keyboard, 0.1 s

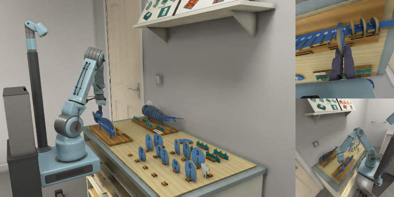R -345 405 1653, 0 100 0, -48 0 87, 4. Base. Camera 1362, 0 19 98, 100 2 0

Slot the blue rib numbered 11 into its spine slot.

> f5 x4
